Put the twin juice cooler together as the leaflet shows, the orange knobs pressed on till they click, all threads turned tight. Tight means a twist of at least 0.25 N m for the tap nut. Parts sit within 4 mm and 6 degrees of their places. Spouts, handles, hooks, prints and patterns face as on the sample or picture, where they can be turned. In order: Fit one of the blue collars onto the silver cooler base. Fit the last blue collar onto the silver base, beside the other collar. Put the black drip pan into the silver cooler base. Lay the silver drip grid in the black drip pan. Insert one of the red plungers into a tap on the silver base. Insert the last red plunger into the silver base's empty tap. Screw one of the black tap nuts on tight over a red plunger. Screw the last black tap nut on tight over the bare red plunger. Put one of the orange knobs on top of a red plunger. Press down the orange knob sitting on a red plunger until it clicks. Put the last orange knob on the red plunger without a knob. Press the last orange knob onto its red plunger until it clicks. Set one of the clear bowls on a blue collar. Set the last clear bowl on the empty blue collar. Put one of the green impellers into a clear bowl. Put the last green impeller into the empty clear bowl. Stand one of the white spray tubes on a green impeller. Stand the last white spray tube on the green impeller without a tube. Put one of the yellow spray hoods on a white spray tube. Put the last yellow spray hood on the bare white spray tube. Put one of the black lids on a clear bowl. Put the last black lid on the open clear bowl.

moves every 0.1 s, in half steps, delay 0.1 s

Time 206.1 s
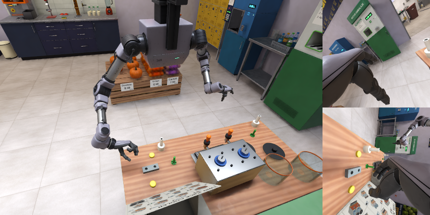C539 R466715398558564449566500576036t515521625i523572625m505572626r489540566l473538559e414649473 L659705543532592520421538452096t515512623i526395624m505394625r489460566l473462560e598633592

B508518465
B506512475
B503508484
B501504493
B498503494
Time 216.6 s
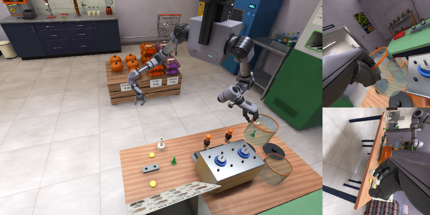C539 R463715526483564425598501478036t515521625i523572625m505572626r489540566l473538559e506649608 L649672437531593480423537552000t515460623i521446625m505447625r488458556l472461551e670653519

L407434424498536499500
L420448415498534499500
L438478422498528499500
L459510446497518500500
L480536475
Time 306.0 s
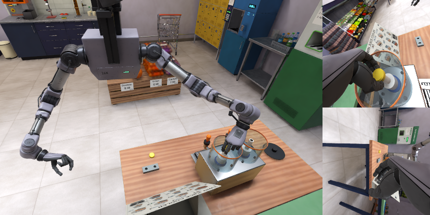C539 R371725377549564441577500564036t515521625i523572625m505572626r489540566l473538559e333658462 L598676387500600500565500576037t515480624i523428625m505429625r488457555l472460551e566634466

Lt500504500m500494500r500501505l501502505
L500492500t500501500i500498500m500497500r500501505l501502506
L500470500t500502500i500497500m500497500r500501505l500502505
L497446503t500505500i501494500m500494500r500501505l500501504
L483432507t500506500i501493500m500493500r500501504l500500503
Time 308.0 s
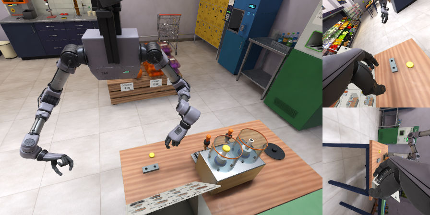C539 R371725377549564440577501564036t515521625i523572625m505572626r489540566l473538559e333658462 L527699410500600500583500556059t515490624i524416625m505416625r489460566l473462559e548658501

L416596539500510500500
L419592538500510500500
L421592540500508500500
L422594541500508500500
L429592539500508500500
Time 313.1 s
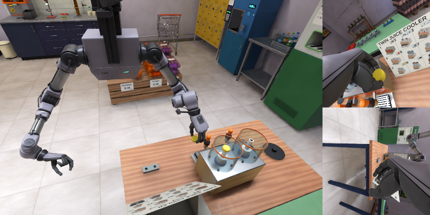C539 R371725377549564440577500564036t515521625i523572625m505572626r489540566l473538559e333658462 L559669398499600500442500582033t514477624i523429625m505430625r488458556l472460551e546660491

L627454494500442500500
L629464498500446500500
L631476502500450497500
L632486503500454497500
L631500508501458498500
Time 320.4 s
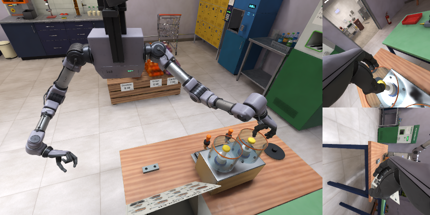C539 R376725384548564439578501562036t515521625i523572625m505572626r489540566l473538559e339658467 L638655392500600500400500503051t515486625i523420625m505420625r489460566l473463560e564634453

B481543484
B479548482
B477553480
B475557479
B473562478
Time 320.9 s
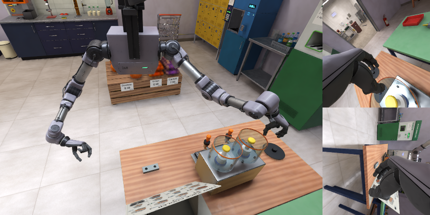C539 R393725402544564437582500557036t515521625i523572625m505572626r489540566l473538559e359658487 L655655394500600500400500509051t515486625i523420625m505420625r489460566l473463560e583634459

B472565477
B472567476
B471568475
B471569474
B470569474
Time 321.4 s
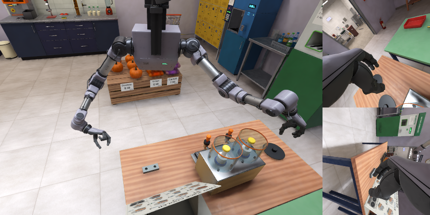C539 R417725426538564433587500550036t515521625i523572625m505572626r489540566l473538559e390658513 L677655395500600500402500518051t515486625i523420625m505420625r489460566l473463560e612634466

B471569475
B472566477
B472565477
B473561477
B475558478
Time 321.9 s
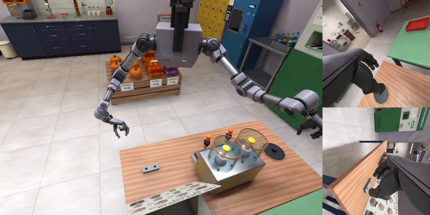C539 R445725448532564430591500542036t515521625i523572625m505572626r489540566l473538559e426658537 L701655394500600500404500527051t515486625i523420625m505420625r489460566l473463560e642634471

B477555480
B479549483
B481543484
B483537486
B486532488
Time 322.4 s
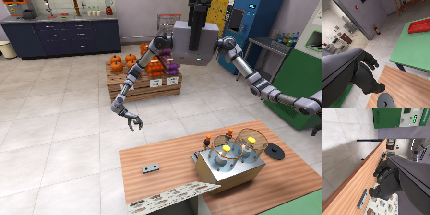C539 R466725464527564428593500536036t515521625i523572625m505572626r489540566l473538559e455658554 L718655392500600500406500533051t515486625i523420625m505420625r489460566l473463560e665634472

B489526491
B492519493
B494512495
hold
hold
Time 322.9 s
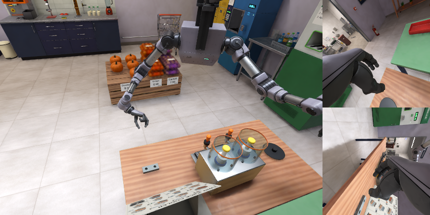C539 R475725469525564427594500533036t515521625i523572625m505572626r489540566l473538559e468658561 L725655391500600500407500536051t515486625i523420625m505420625r489460566l473463560e676634473

hold
hold
hold
hold
hold
L487522515500510500500
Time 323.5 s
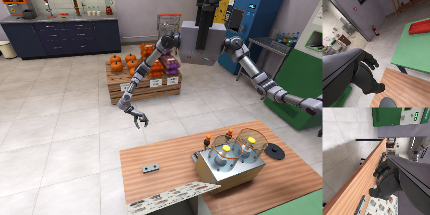C539 R475725469525564427594500533036t515521625i523572625m505572626r489540566l473538559e468658561 L725655391500600500407500536051t515486625i523420625m505420625r489460566l473463560e676634473

L470546532500522500500
L454576553500534500500
L443590562500542500500
L435600568499546502500
L431602570500548503500
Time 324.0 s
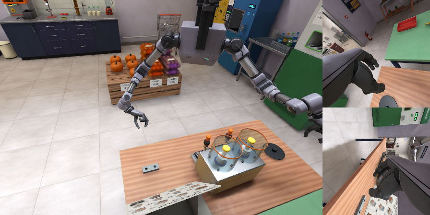C539 R475725469525564427594500533036t515521625i523572625m505572626r489540566l473538559e468658561 L717668400501600500416501555051t515486625i523420625m505420625r489460566l473463560e686644492

L433602571500548503500
L434600570500548503500
L433604571500548503500
L434604570500548503500
L433602569500548503500
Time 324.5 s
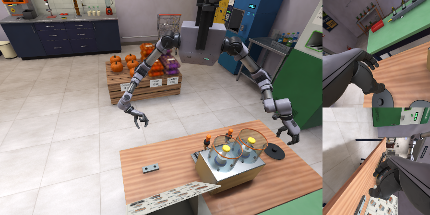C539 R475725469525564427594500533036t515521625i523572625m505572626r489540566l473538559e468658561 L700694418501600500446501584051t515486625i523420625m505420625r489460566l473463560e697644521

L434600570500548503500
L434602570500548503500
L437600567499546502500
L441598562499542502500
L449594556500538500500
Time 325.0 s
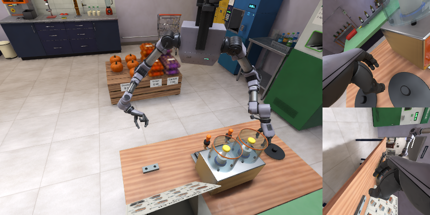C539 R475725469525564427594500533036t515521625i523572625m505572626r489540566l473538559e468658561 L682721436500600500486500599051t515486625i523420625m505420625r489460566l473463560e689653539

L466578536500526500500
L484558515
L497532503
hold
L502500501502502501500
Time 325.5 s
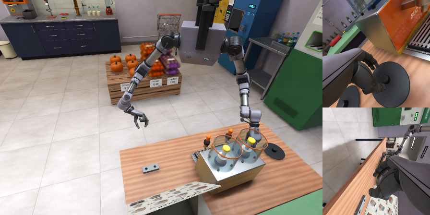C539 R475725469525564427594501533036t515521625i523572625m505572626r489540566l473538559e468658561 L674739444500600500505500600051t515486625i523420625m505420625r489460566l473463560e677661544

hold
L500498500500500500500
hold
L500500500
L501504498t500498500i500502500m500502500
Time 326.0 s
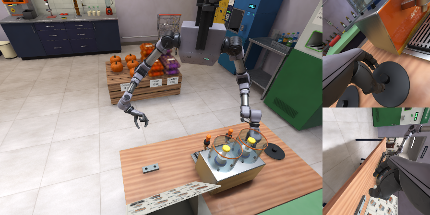C539 R475725469525564427594500533036t515521625i523572625m505572626r489540566l473538559e468658561 L675739444500600500506500600051t515486625i523420625m505420625r489460566l473463560e678661544

L500516497t500495500i500505500m500505500
L498530496t500495500
L498538496t500495500i500505500m500505500
L500538497t500496500i500505500m500505500
L501532498t500496500i500505500m500505500
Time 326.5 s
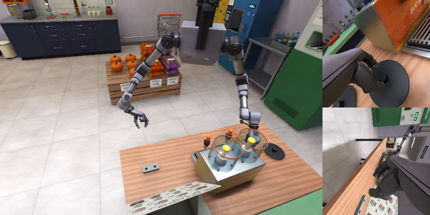C539 R475725469525564427594501533036t515521625i523572625m505572626r489540566l473538559e468658561 L675744443500600500506500600041t515481625i523425625m505425625r489460566l473463560e674664542

L501524498t500496500i500505500m500505500
L500516500t500495500i500505500m500505500
L500510500t500495500i500505500m500505500
Lt500495500i500505500m500505500
L500502500t500500499i500501500m500505500
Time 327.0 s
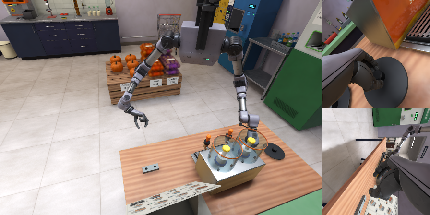C539 R475725469525564427594501533036t515521625i523572625m505572626r489540566l473538559e468658561 L675750443500600500506500600028t515476625i522433625m505433625r489460566l473463560e671666540

Lt500492498i500504499m500503499
Lt502475492i499512496m500510495r500500498l500500498
Lt504461484i499518493m500516492r500500497
L500502500t504468489i499515495m500513494l500500497
Lt504470489r500500497
Lr500500497l500500498
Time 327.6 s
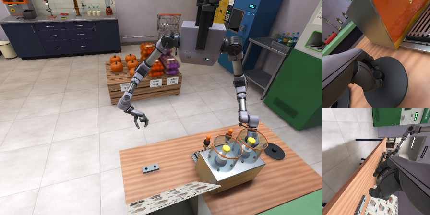C539 R475725469525564427594500533036t515521625i523572625m505572626r489540566l473538559e468658561 L675750443500600500506500600023t514473624i522435625m505435625r489460563l473463557e670666540

L500496500t505464485i499518494m500516493l500500498
L501476498t506461483i498520493m500518492r500500497l500500498
L504448493500502500500t506459481i498521492m500519491l500500498
L514422475500508500500r500499497l500499498
L527410457500516500500i498522492l500499498
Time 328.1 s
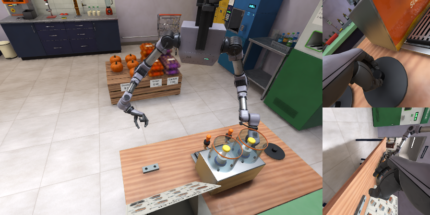C539 R474725469525564427594500533036t515521625i523572625m505572626r489540566l473538559e468658561 L675745443500600500506500600023t514473624i522434625m505435625r489460559l473463554e674664541

L537398439500520500500
L541392432500522500500r500499498l500499498
L540388429500524500500
L538388432500524500500
L533382431500522500500
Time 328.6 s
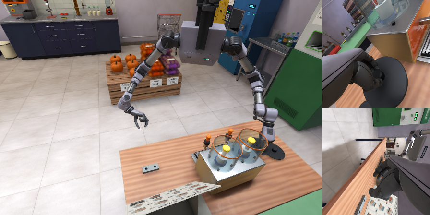C539 R475725469525564427594500533036t515521625i523572625m505572626r489540566l473538559e468658561 L684719428501600500523500597023t514473624i522434625m505435625r488458556l473461551e694649530

L528380434500520500500
L520380438502518501500
L510378440500518503500
L494378442499516502500
L478376446500514500500
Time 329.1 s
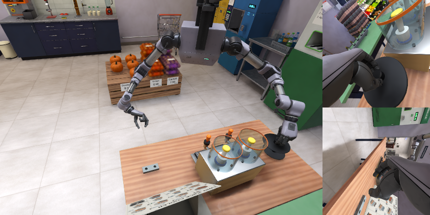C539 R475725469525564427594500533036t515521625i523572625m505572626r489540566l473538559e468658561 L690688411500600500541500591023t514473624i522434625m505435625r488458556l472461551e705629514

L454386452500514500500
L432392457500512500500
L408408463500512500500
L391426469500512500500
L379450475500512500500
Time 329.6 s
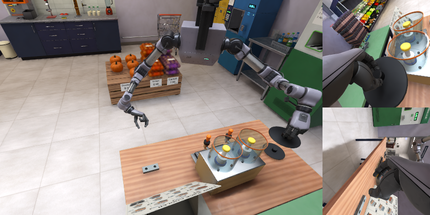C539 R475725469525564427594501533036t515521625i523572625m505572626r489540566l473538559e468658561 L676659399500600500551500586023t514473624i522434625m505435625r488458556l472461551e697634497

L371464478500512500500
L365480481500514500500
L366492484500516500500
L364502483502516501500
L363508481503518500500
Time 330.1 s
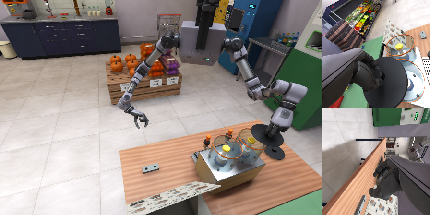C539 R475725469525564427594501533036t515521625i523572625m505572626r489540566l473538559e468658561 L643650394500600499562501579023t514473624i522434625m505435625r488458556l472461551e665649478

L361514480500520500500
L367518483500520500500
L373524482500518500500
L387526484500516500500
L424534490498512499500
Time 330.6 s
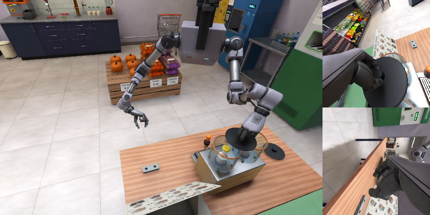C539 R475725469525564427594501533036t515521625i523572625m505572626r489540566l473538559e468658561 L608654389500600501574500568023t514473624i522434625m505435625r488458556l472461551e628651469

L469538497
L496528499t507460481r500499500l500499500
L500510500
hold
hold
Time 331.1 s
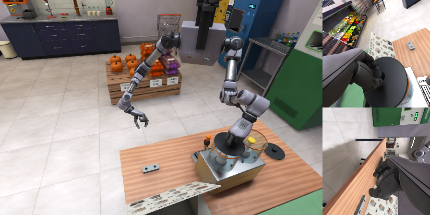C539 R475725469525564427594500533036t515521625i523572625m505572626r489540566l473538559e468658561 L598661387501600500577500564023t515473624i522434625m505435625r488457556l472460551e619651471

hold
hold
hold
L498498499
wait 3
L500502500
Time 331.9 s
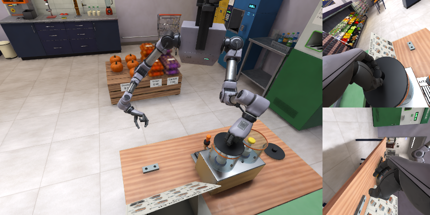C539 R475725469525564427594500533036t515521625i523572625m505572626r489540566l473538559e468658561 L598661387500600500577500564023t516472624i522434625m505435625r488457556l472460551e619651471

L498506499500500503500
L498510499
L501510498
L500510500
L500510500
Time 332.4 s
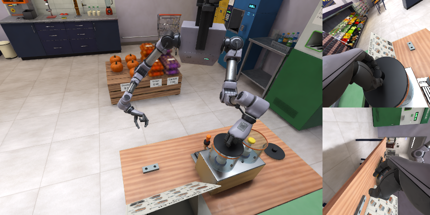C539 R475725469525564427594500533036t515521625i523572625m505572626r489540566l473538559e468658561 L598663387499600500577501564023t516472624i522434625m505435625r488457556l472460551e620652471

L500510500
L500510500
L500510500
L500512500
L500508500
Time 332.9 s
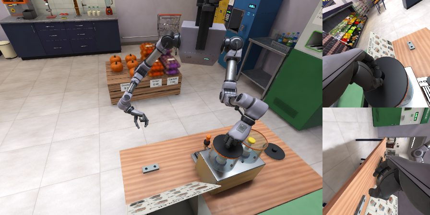C539 R475725469525564427594500533036t515521625i523572625m505572626r489540566l473538559e468658561 L598666387499600500577501564023t516472624i522434625m505435625r488457556l472460551e620653472

L500504500
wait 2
Lt502479493i499512496m500510496
Lt500501500i500501500m500501500
L500502500i500499500m500499500
hold
Lt500499500i500499500m500499500
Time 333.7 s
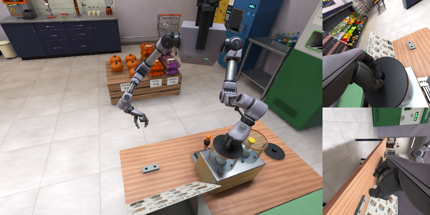C539 R475725469525564427594500533036t515521625i523572625m505572626r489540566l473538559e468658561 L598666387499600500577501564027t515475624i522433625m505434625r488457556l472460551e620653472

Lt500500499i500499500m500499500
Lt500504500i500495500m500495500
Lt500506500i501492500m500492500r500502504l500501504
Li501494500r500503506
L500494500t500501500i500499500m500498500r500502507l500501504
L500472500t500503500i500498500m500497500r500501506l500501504
L506448502t500505500i500495500m500494500r500500504l500501504
